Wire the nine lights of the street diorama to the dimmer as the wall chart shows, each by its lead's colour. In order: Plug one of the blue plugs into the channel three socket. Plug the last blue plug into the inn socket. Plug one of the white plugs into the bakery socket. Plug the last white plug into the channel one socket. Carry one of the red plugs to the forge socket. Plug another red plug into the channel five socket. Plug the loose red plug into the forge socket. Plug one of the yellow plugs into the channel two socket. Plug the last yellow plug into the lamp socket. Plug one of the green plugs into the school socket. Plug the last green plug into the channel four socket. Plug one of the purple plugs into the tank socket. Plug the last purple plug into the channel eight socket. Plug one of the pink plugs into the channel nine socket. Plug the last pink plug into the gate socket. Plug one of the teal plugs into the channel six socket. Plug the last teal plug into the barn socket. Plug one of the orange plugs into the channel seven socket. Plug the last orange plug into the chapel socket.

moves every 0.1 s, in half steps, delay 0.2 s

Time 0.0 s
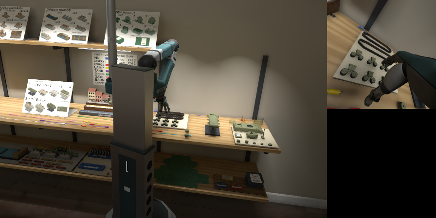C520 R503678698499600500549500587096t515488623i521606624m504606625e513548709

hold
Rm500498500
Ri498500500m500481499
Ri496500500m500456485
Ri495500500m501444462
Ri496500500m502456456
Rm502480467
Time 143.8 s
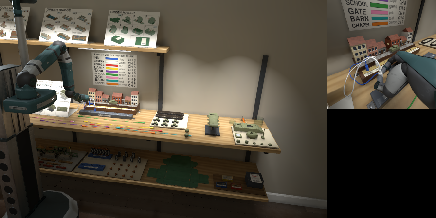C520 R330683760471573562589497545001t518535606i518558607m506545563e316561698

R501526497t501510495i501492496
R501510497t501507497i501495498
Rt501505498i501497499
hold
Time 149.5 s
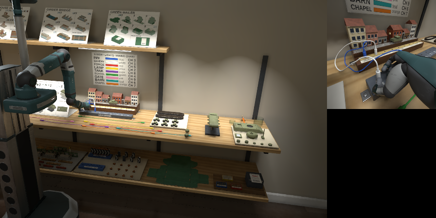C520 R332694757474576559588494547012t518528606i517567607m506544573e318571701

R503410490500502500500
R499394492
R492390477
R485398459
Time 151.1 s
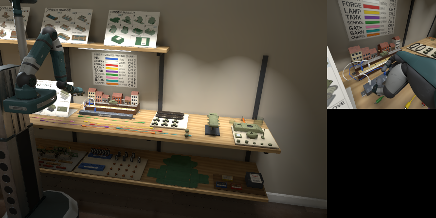C520 R328658735472575560592504538012t518528606i517566607m506544574e310534676

R530520484485536540500
R534522481481540541500
R535524479481542541500
R535524479480544539500
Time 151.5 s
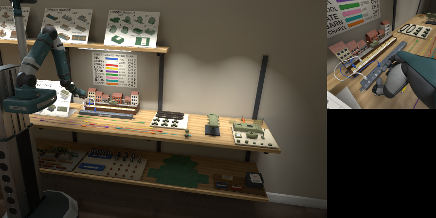C520 R333662733467573559594531515012t518528606i517566607m506544574e312532673

R535524479480546537500
R534524477479548536500
R532524477478548534500
R532522477476548532500
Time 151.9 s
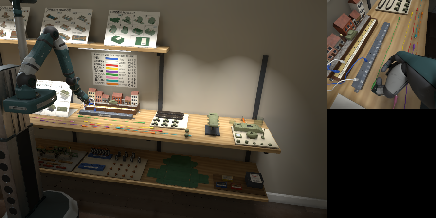C520 R340667729467572561580556478012t518528606i517566607m506544574e315533673

R532522477475550531500
R531522476474550529500
R530522476473550525500
R528524477472550523500
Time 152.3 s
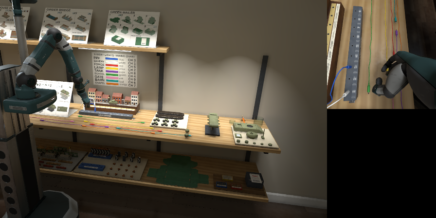C520 R346672724472576559551564442012t518528606i517566607m506544574e320536674

R526524478470550522500
R524524478469550520500
R525524480466550519500
R525524480465550515500
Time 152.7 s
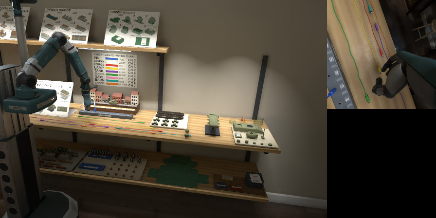C520 R352678719480584551514554417012t518528606i517566607m506544574e326543678

R523526481464550513500
R522528479462548512500
R522530479461546510500
R521532482460544508500
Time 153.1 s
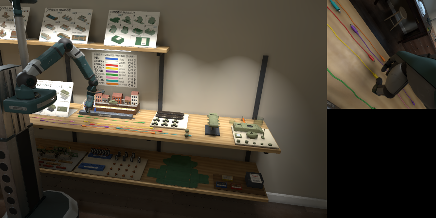C520 R358684713486594533476529407012t518528606i517566607m506544574e334555683

R518536485463538505500
R515542488469530503500
R508546493482516503500
R503544497
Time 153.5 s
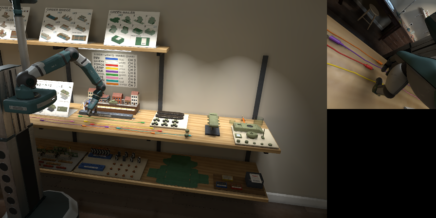C520 R362692709488599510450503413012t518528606i517566607m506544574e341571687

R499528498
hold
hold
hold
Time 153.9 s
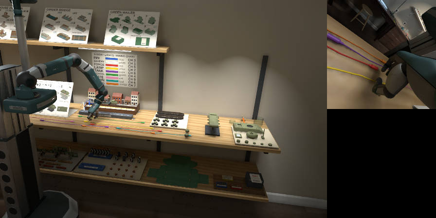C520 R362698708488599508448500414012t518528606i517566607m506544574e342577689

hold
hold
R498500501
hold
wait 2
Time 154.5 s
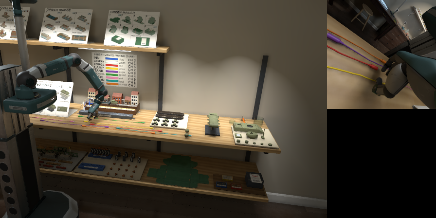C520 R362698709488599508448500414012t518528606i517566607m506544574e342577689

R502500495502496506500
R502502489504490511500
R502504482507484519500
R502506478508478523500
R502508476512476526500
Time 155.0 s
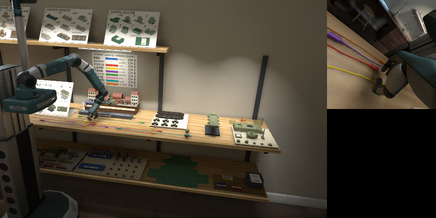C520 R362698707482598509453499412012t518528606i517566607m506544574e344578688

R501512474512476527500
R501522478511480524500
R501530487508486516500t500504500i501496500
R500530494503494509500t500502500i500498500
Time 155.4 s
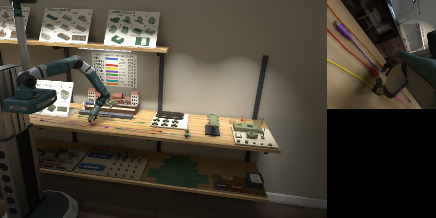C520 R362701702460591512470500405012t518528606i517566607m506544574e348582685

R499524498501496504500t500504500i501496500
R500512500502494506500t500501500i500499500
R500504500503490514500t500503499i500497499m500500498
R502502499505486519500t500504498i500495498m500500497
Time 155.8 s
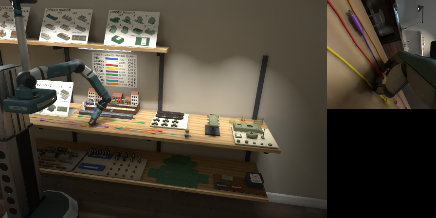C520 R362705701454588512475500403007t518531606i518563607m506544574e349588685

R502502499507482525500i501495498m500500497
R502502499509482529500t501504499m500500497
R502502499509482529500i500497499m500500497
R502502499507486525500i500497500m500500497
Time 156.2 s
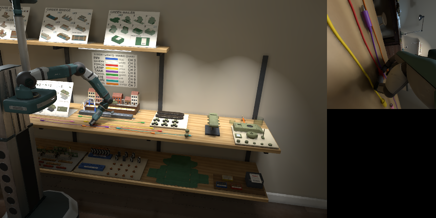C520 R361705701441580510485501401002t518534605i518560606m506544571e350595685

R502502499505490519500t500502499m500500497
R502502499504494511500t500503499i501496499m500500497
R500502500502496506500m500500497
R500502500502494512500t500504499i501495499m500500497
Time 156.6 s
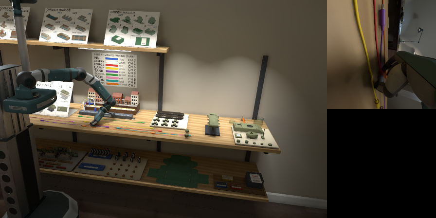C520 R361705700427568507494504400001t518535605i518559606m506544567e351601684

R502502499501492521500
R502504499500494517500m500501498
hold
hold
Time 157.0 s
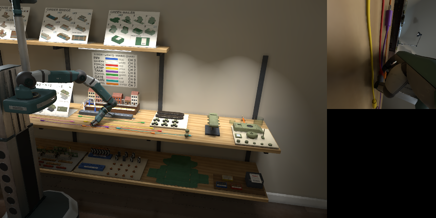C520 R361704700421561504498504400001t518535605i519559607m506544564e351608684

hold
hold
hold
R500500500t500507497i501492497
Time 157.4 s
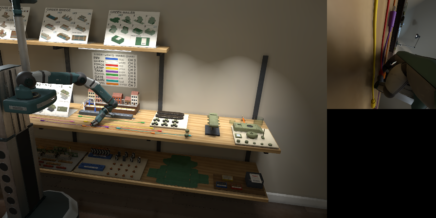C520 R361704700420560504498504400001t518536605i518559607m506545563e351609684

R500488500t501508496i502491496
R500472500502500499500t501509496
R499454503509498497500t501506497i501494497
R498442505518494491500t500504498i500496498
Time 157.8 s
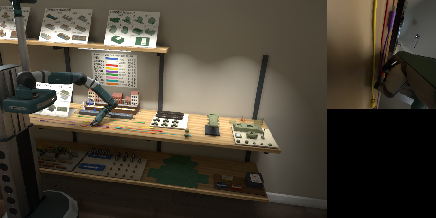C520 R361703701420560504498504400001t518535606i519558607m506545563e351605684

R494444513530488484500
R492454520541482478500t500505498i500495498
R491462522548478474500t501507497i501494497
R489464523549474471500i501493496
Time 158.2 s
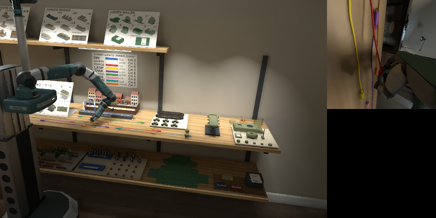C520 R360691703426567511508525404001t518535606i518558608m506545563e349581683

R489466523549472471500t501509496i502492496
R489470523546472470500i502491495
R488472526546472468500t501509495
R488472524545470466500t501510495
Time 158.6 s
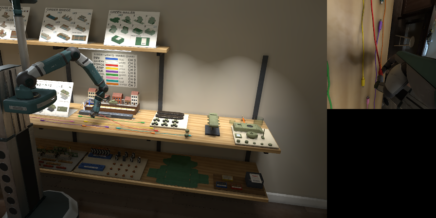C520 R359685708436574522531550419001t518536606i519558608m506545563e340558679

R488474524542470465500
R489476523542470463500
R489476523539468462500
R490474525539468460500
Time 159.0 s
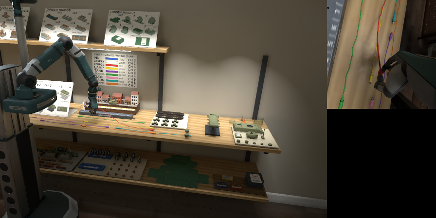C520 R356679714451580535564560452001t518536606i519558608m506545563e331544674

R490476525539470460500
R491476527536470459500
R494476530535470457500
R497476533535472455500
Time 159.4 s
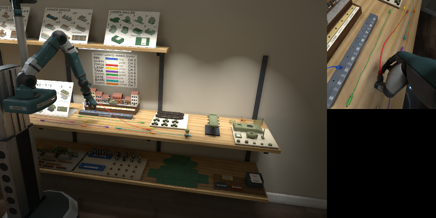C520 R355675719464581546585549481000t518536606i519558608m506545563e325537671

R503476537536474453500
R512478545534478453500
R537480559527484458500
R565482572522490466500
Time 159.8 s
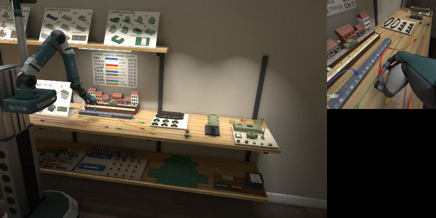C520 R356669727480578560598518509000t518536606i519558608m506545563e325540675

R590492575514498480500
R599510572506504493500
R581544564502504499500
R555576550
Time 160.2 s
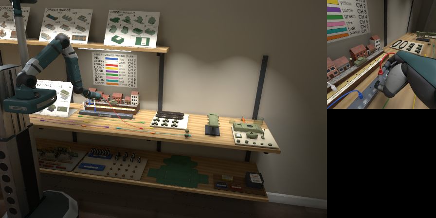C520 R371666742492573568599497515000t518536606i519558608m506545563e331548680

R527588533
R511584517500500500500
R504566505
R503548501
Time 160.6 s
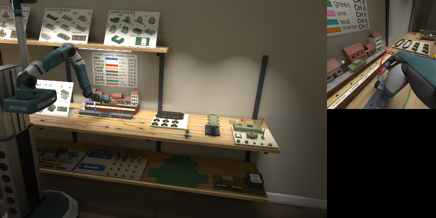C520 R380683752492573568599497515000t518536606i519558608m506545563e337565687

R502526499t501508496i501492496
Rt500505497i500495497
Rt500504498i500495498
hold
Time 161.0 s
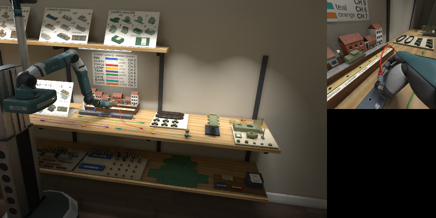C520 R380690753492573568599497515001t518536606i518558608m506545563e339571689

hold
hold
R501500497
hold
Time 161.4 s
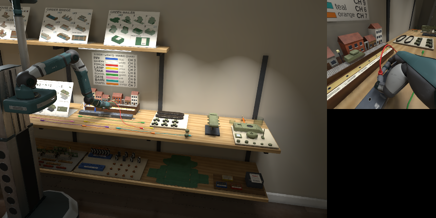C520 R380690752492573568599497515001t518536606i518558608m506545563e339571689

hold
hold
R500502500497498499500
R500506500493496498500i501496498
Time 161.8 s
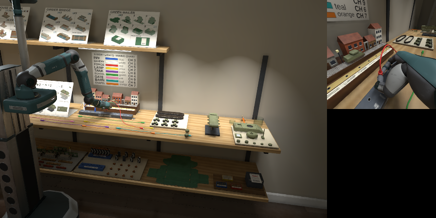C520 R380690752492573568599497515001t518536606i518558608m506545563e339571689

R500508500489494498500t501504498
R500510500489494498500
R500508500489494498500t500503498m500500501
R499506498491494499500
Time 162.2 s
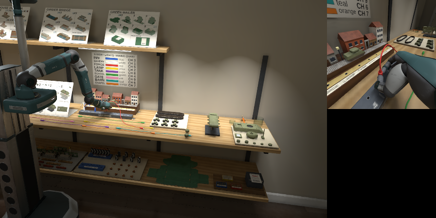C520 R380691752491577564598496518001t518536606i518558608m506545563e339571689

hold
Ri500497498
R500500500500500500500
hold
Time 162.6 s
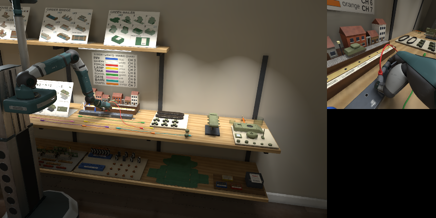C520 R380693752490580560598496521001t518535606i518558608m506545564e339571689

hold
R500506500
R499512498
R499512498
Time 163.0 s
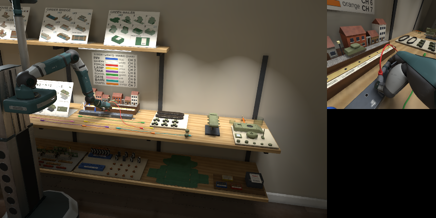C520 R380693752490580560598496521001t518535606i518558608m506545564e339571689

R500510500
Rt501504499i501496499
Rt500503499i500497499
hold
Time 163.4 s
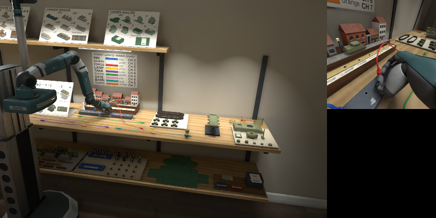C520 R380695752490580560598497521001t518536606i518558607m506545564e339573690

hold
R500500496t500505498i501495498
R500502494t501508496i502493496
R500504496
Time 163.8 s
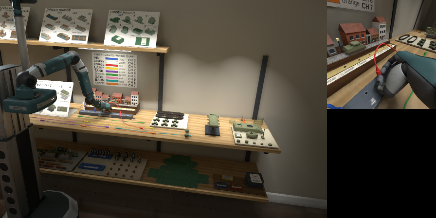C520 R380695752490580560598496521000t518536606i518557608m506545564e339573689

R499506498t501510495i502491495m500500499
R499508498t501512494i501489494
R499510498t501513493i501488493
Rt501515491i502486491
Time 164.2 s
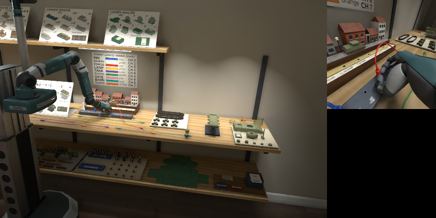C520 R380695751490580560598496521000t518536606i519558608m506545563e340573689

R500508500t501516490i503485490
Rt501517490i503484490
hold
hold
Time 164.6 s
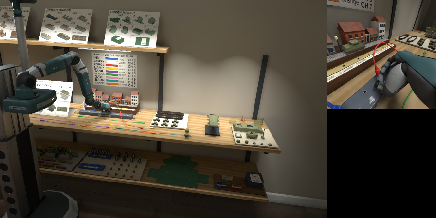C520 R380696751490580560598496521000t519537606i519558608m506545563e340574690

R500500500
R499496498
R500492500i503483488
R500488500t501511493i502486490
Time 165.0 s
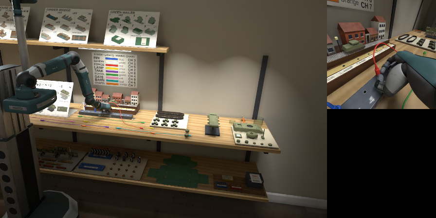C520 R380696751490580560598496521000t518538605i519558609m506545563e340573689

R500484500t501506498i501493497m500501499
R500484500t502508497i502492496
Rt500500503i500498502m500499512
Rt500499502i499500501m500498512
